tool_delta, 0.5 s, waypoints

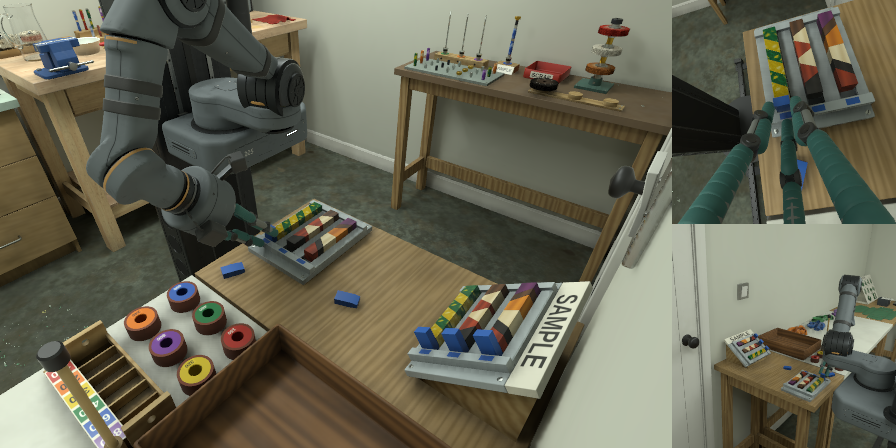R -145 483 629, 44 75 50, 90 -33 -29, 24. Base. Camera 531, -1 59 80, 100 1 0

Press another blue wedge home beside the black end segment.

R505503494500500500515 B500500500
